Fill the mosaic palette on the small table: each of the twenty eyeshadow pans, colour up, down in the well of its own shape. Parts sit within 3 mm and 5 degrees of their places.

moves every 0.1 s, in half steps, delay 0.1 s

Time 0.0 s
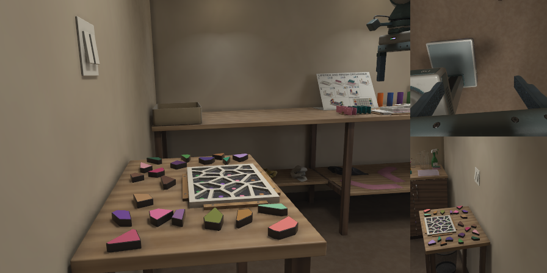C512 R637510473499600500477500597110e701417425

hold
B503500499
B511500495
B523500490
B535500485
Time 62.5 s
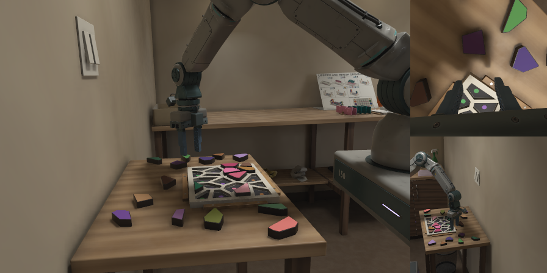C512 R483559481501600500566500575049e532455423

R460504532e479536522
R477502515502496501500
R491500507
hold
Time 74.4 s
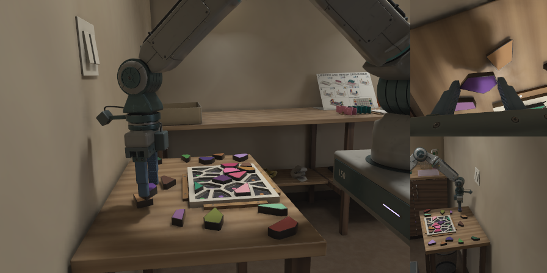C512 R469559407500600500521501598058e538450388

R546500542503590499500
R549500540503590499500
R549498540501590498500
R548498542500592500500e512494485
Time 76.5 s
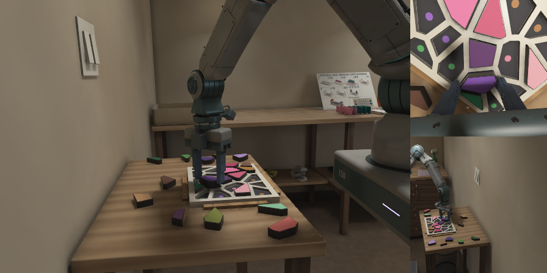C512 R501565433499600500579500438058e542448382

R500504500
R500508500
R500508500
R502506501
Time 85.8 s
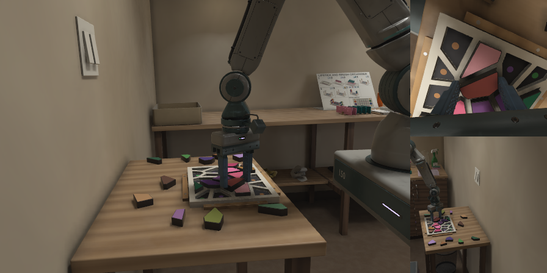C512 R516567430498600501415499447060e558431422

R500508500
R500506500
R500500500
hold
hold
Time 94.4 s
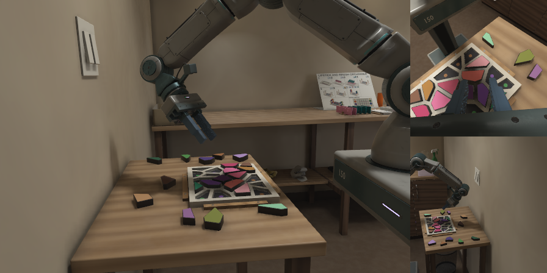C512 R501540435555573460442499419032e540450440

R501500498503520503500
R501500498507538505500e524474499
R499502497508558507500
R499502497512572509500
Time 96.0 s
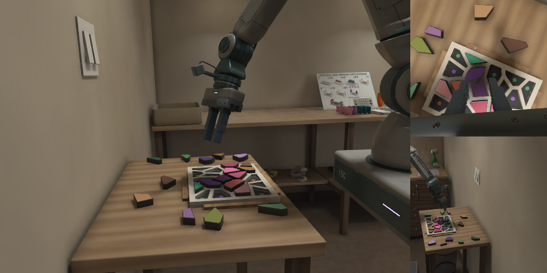C512 R503541438471594484453500588032e574422421

R514500508503588482500e494500444
R516502508501588481500
R517502507499586480500
R517502507494588483500
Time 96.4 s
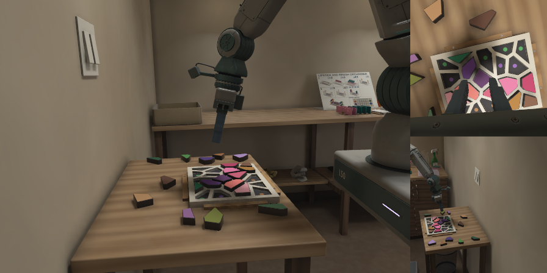C512 R506541440479598502515501599032e573422410

R516502504491588484500
R516500502489588485500
R517500500488586487500
R515500499487586490500
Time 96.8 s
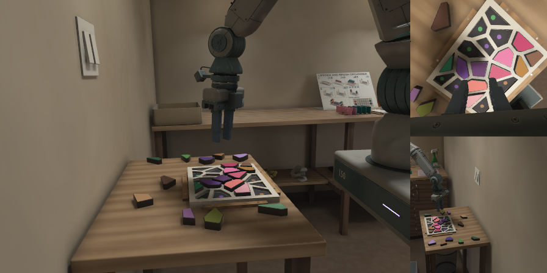C512 R510542441494600505572501570032e568425403

R513500499483586493500
R511500498483586495500e485508494
R511502500482586497500e487508495
R510510497482586502500
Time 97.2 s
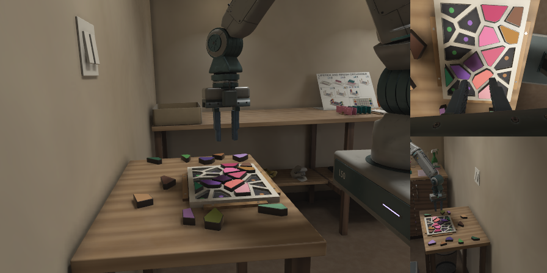C512 R513542441499600494599501512032e565427401

R509520499483586504500
R506538500483586506500
R506554502484584509500
R505560504487576510500
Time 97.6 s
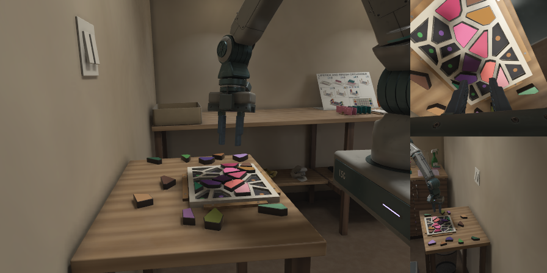C512 R514546440490598484587501450032e562428402

R506556502492566510500
R504542501495548509500
R501526503496528505500e483510504
R501512503499512504500
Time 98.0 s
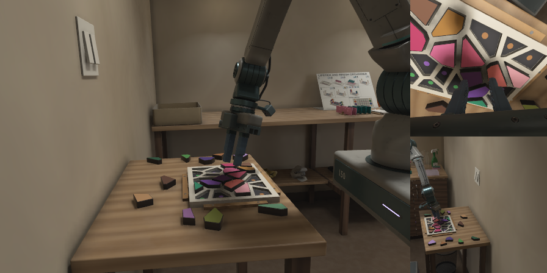C512 R515558441476596486553501415032e557430406

R500504500499504502500
R501500498
hold
hold
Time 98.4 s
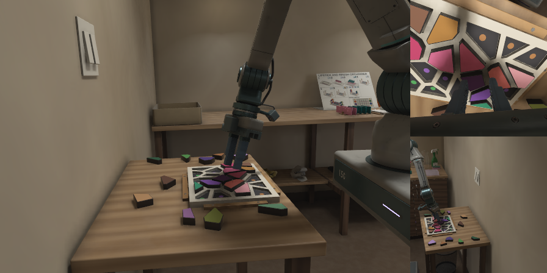C512 R515559441473595486548501412032e556431406

hold
R497498497500490500500
R495498490501478498500
R495500481503458497500
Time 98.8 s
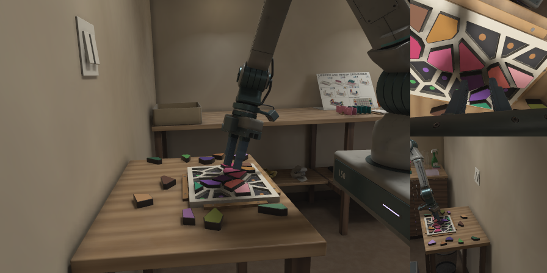C512 R515559441474595486550501413032e556431406

R490500475503440497500
R488500470503424497500
R486500464505414498500
R487500463505410498500
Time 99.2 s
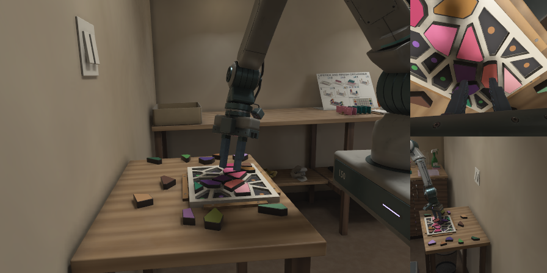C512 R513559436483596479581501441032e554433405

R487500463505408498500e484514481
R485502466507408498500
R485502466506410500500
R485500466506410502500
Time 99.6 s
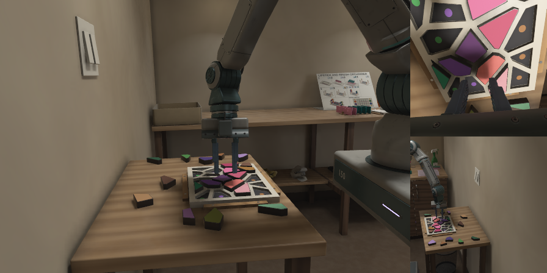C512 R510559427502598479599501514032e550436401

R484500468506410502500
R483500467505410504500
R483500467505410504500
R482500469504410506500
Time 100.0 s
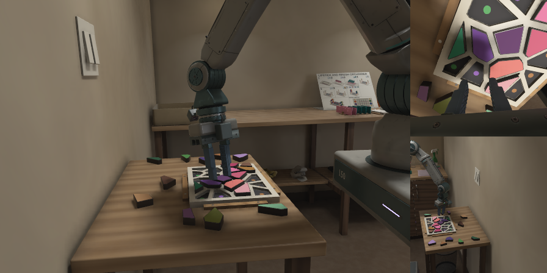C512 R506559421511598487574501567032e550436398

R480500469502410505500e500502483
R478500468502410505500
R480500469502410507500
R480500469500410506500
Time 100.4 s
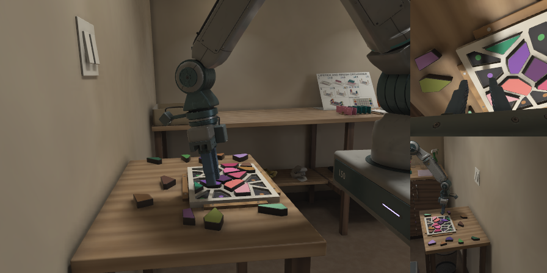C512 R502559414513599498516500599032e550437395

R478498468498410506500
R477500465498410506500
R477500465495410507500
R477500465495408507500
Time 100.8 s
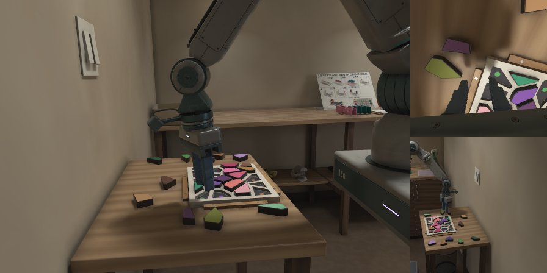C512 R497559407507600504450500587032e551436396

R479500466496410505500
R480500464494410504500e496502511
R480498464493410502500
R481498467493418502500
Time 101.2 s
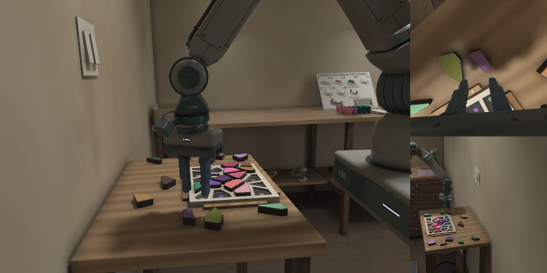C512 R493559400501600504407500536032e550436399

R483500472496430500500
R488500480497450501500
R494500487497470501500
R498500495498486499500
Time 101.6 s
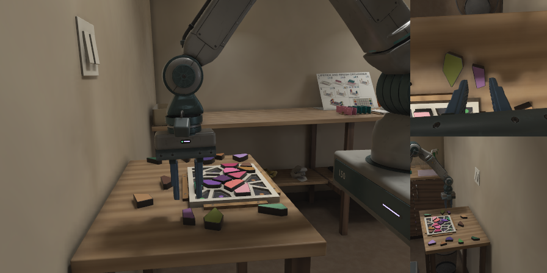C512 R489559394500600501401500485032e548437402

hold
hold
hold
hold
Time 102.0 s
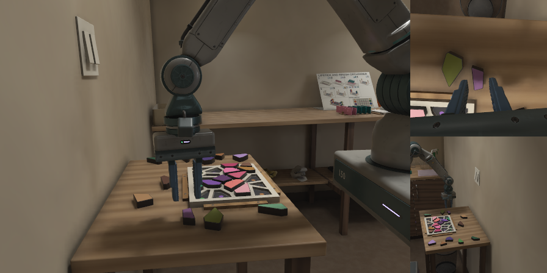C512 R489559393500600500402500479032e548437403

hold
R500508500
R500518500
R500528500
R500530500
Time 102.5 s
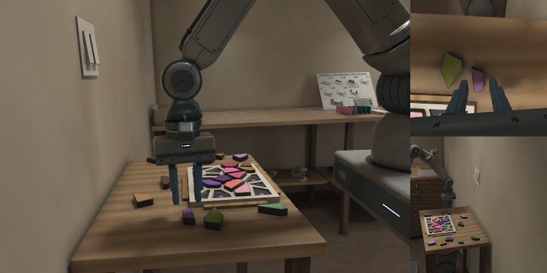C512 R489563393500600500402500479032e546439403

R500530500
R500528500
R500522500
R500514500
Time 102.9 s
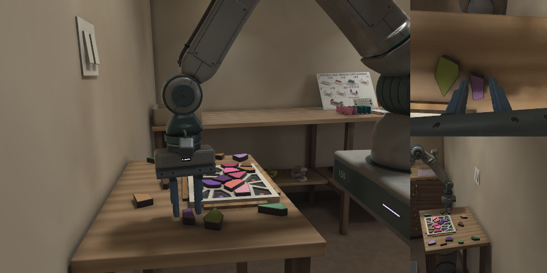C512 R489568393500600500402500479032e543441402

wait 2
R500500500
hold
R500500500500500500482
hold
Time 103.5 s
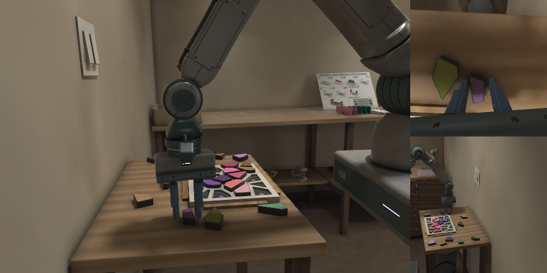C512 R489569393500600500402500479032e542442402

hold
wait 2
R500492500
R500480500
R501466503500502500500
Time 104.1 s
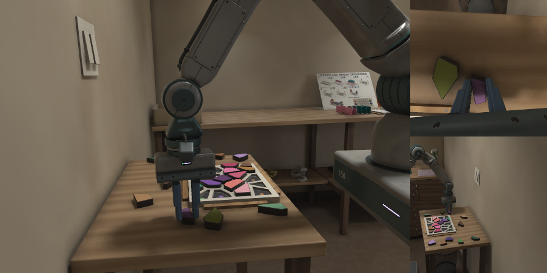C512 R488569393500600500402500479022e543442402

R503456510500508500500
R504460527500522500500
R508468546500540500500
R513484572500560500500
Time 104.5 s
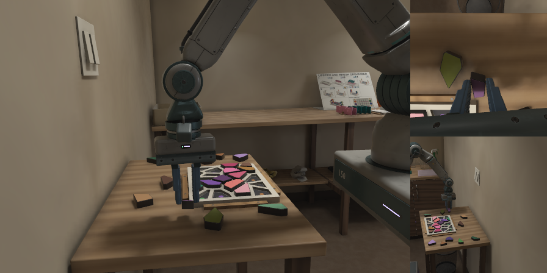C512 R489560397499600500400499490023e549437405

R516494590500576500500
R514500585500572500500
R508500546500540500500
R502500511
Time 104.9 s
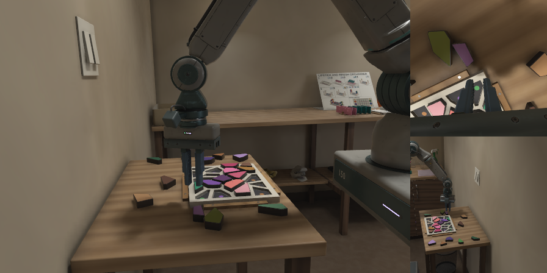C512 R492559412499600500406499535014e551435408

R501500498
R501500498500502500540
R503500493500512500540
R508500484500524500540
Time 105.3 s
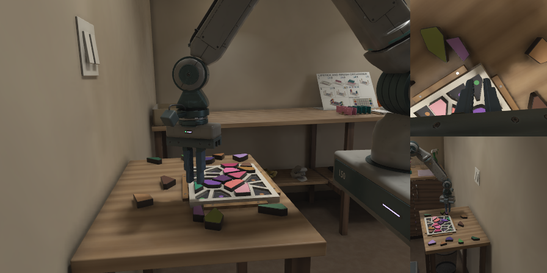C512 R492559413499600500409499541016e551435408

R517500468500544500533
R522500455500562500500
R527498442500578500500
R531500437500586500500
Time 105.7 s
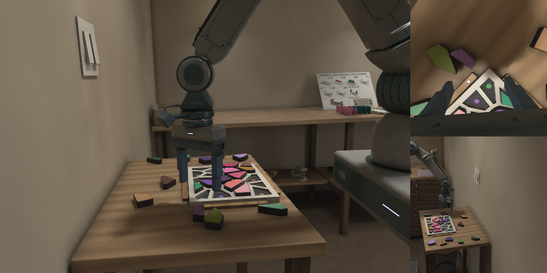C512 R496559406499600500430499572080e554433400

R530502441500582500500
R525504452498572499500
R518502466498550499500
R510502480500530500500
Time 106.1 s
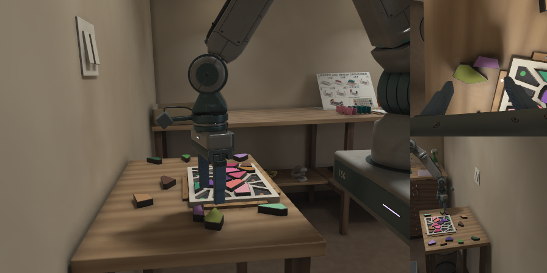C512 R501559395498600500475500597080e557433392

R504500491
R501500496501504498500
R500500500
hold
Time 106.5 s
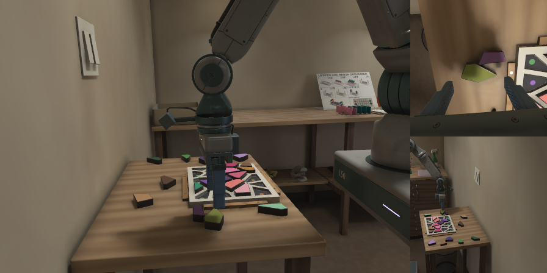C512 R503559392499600500489500599080e558433389

R500502500
R500508500
R500518500
R500526500498498499500
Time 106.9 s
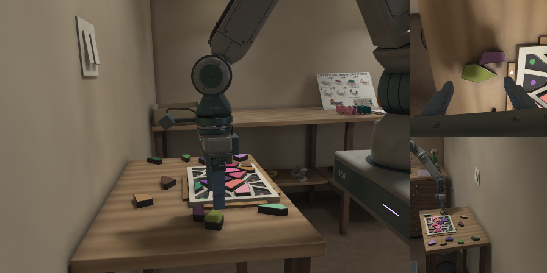C512 R503560392499600500489500599080e558433389

R502530501
R502530501
R501528498
R498520499
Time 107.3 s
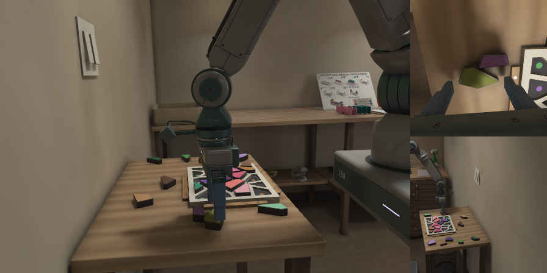C512 R503566392500600499488500599080e553436389

R499512502
hold
hold
R500500500500500500482
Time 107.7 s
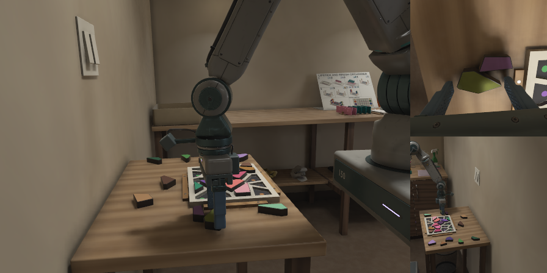C512 R503569392499600499488500599080e551438388

hold
hold
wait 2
R500494500
R500486500
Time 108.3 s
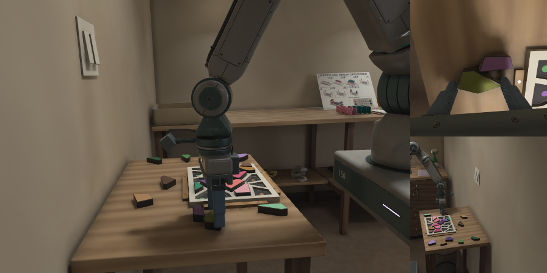C512 R503569392499600499488500599068e551438388

R501472503
R500460506500504500500
R497458525500516500500
R496464550500530500500e518484509
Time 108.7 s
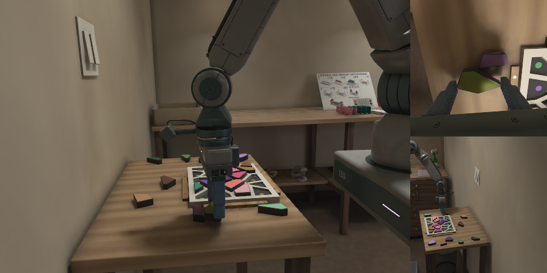C512 R503564393499600499489501599068e555435389

R491478583500550500500
R489492612500570500500
R485500632500582500500
R485500638500586500500
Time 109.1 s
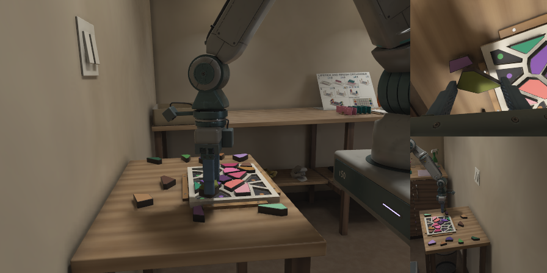C512 R501559409499600499525501597068e556433393

R486502630500582500500
R488506618500572500500
R490514591500556500500
R494522560500536500500
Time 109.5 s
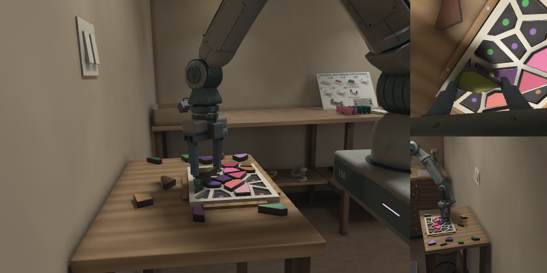C512 R499559436499600499575501566068e548437402

R497524529502520501500
R498518510
R500510500
hold
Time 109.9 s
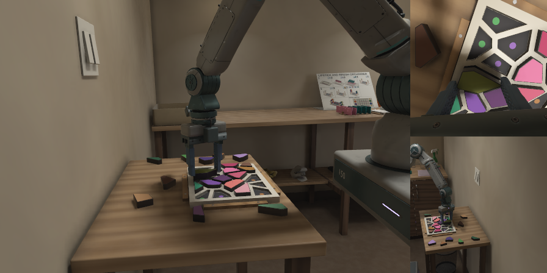C512 R498564445499600500586501551068e543441405

hold
R500500500
hold
R502502501
R502506501
R500510500
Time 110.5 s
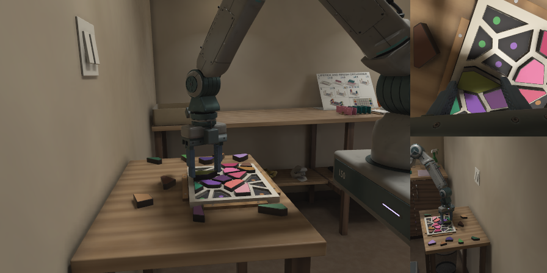C512 R498564445499600500586501551068e543441405

R500510500
R499508502
R500506500
R500508500
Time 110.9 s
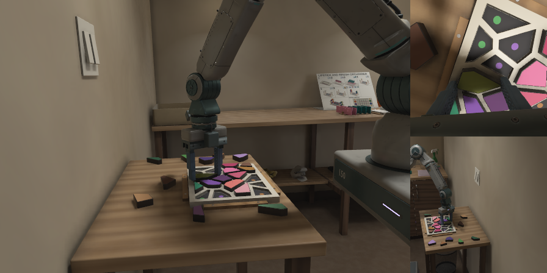C512 R498566445499600500586501551068e542442405

R500506500
R500500500
hold
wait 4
R500500500500500500510
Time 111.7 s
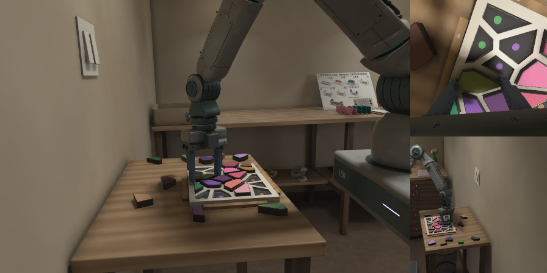C512 R498567445499600500586501551068e541443405

hold
hold
hold
hold
R500500500499500502492
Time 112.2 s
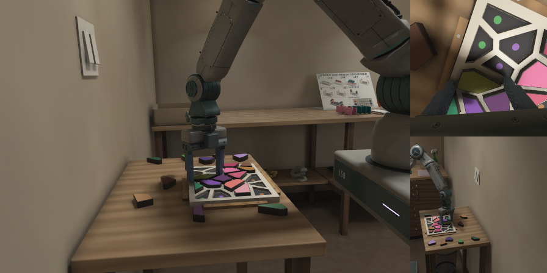C512 R498567445499600500586501551078e541443405

hold
hold
hold
R500494500
R500486500
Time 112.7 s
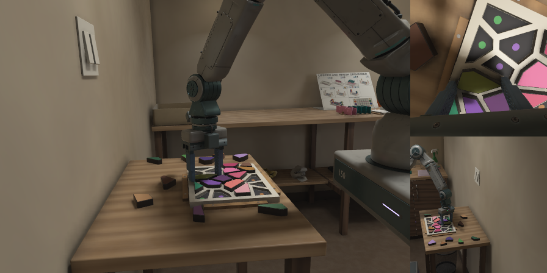C512 R498567445498600500586502551070e542443406

R500474496500498500500
R500464489500492500500
R498464471500476500500
R498474445501454498500
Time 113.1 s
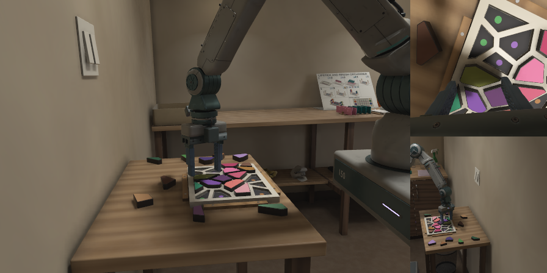C512 R498562444498600500584502554070e545440405

R493486418501432498500
R492494398500416500500
R491498385500408500500
R493500381500404500500
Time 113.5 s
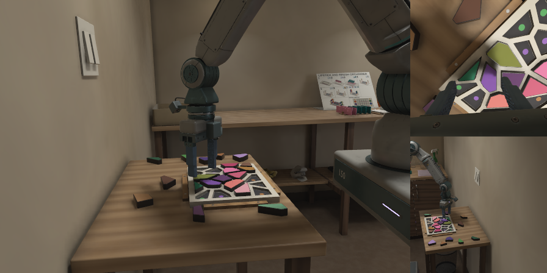C512 R496558428499600499551501586070e550436401

R492502389502410501500
R493504403500420500500
R495504425500438500500
R495504451500460500500
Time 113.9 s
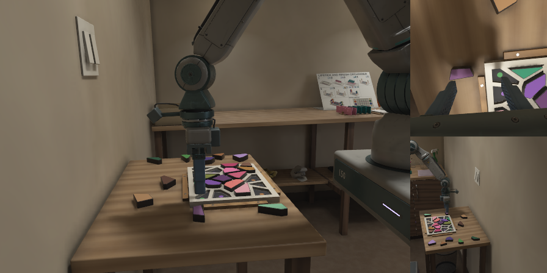C512 R494559404499600500487500599070e553435395

R497502475500478500500
hold
R501500498
hold
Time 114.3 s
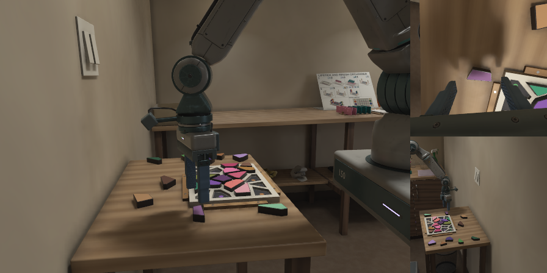C512 R494559397499600500467500594070e552435394

R500500500500500500489
R499506502
R499514502
R500522500500498500500
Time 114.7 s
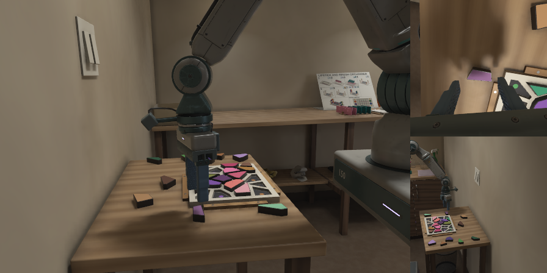C512 R494560397499600500467500594059e552436394

R500528500
R501530503e483516493
R499528502e483516493
R500522500e486512497
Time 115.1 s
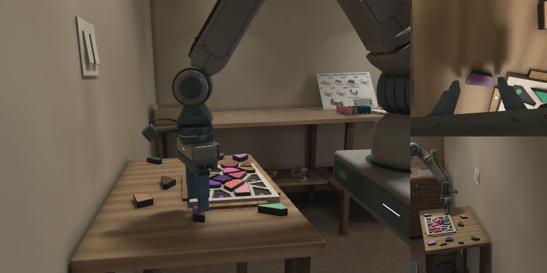C512 R494565398499600500466500594059e549438393

R500516500e489508500
R500510500e494504500
Re497502501
R500502500500498500500
